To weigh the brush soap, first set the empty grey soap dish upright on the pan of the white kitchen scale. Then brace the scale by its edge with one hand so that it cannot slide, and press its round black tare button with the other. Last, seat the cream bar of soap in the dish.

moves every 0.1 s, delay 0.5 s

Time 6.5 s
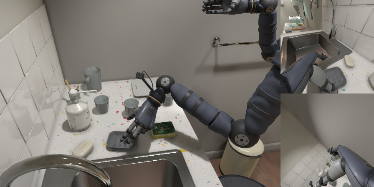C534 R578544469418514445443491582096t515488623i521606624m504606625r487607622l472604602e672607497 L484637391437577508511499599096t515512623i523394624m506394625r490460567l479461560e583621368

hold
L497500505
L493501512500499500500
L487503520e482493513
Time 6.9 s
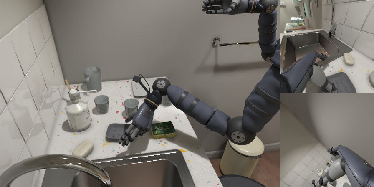C534 R578544469418514445443491582096t515488623i521606624m504606625r487607622l472604602e672607497 L483640392437578507511500599096t515512623i523394624m506394625r490460567l479461560e581621371

L484506525500498500500e476490512
L483511526e478490516
L486517523e485492520
L491519516e492495515
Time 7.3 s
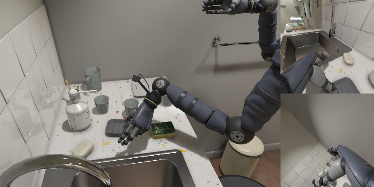C534 R578544469418514445443491582096t515488623i521606624m504606625r487607622l472604602e672607497 L482640394437578506510500599096t515512623i523394624m506394625r490460567l479461560e581621371

L496518508501500500500e496498508
L499516502
L500512500
L501508500
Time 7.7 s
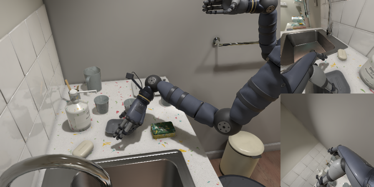C534 R578544469418514445443491582096t515488623i521606624m504606625r487607622l472604602e672607497 L475645405437578505508501600096t515512623i523394624m506394625r490460567l479461560e571617380

L500507500t497499500
Lt495498500
Lt494498500
L499504500t493497501r500500499
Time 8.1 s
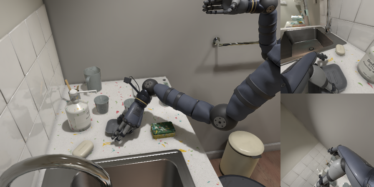C534 R578544469418514445443491582096t515488623i521606624m504606625r487607622l472604602e672607497 L474651407437577506508499600096t518513623i523394624m506394625r490460567l479461560e570616382

L499498500t492497501
L499491501t492497500
L499483502t492498500
L499476503t496500500
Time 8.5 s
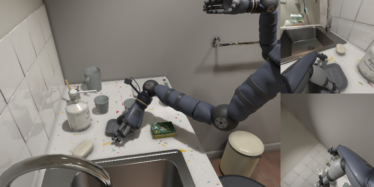C534 R579544469418514445443491582096t515488623i521606624m504606625r487607622l472604602e672607497 L474651407437577507508498600096t519514622i523394624m506394625r490460567l479461560e571616382

L500478506499499500500t502502500
L500487509t505501500
L499502510t504501500
L498514509
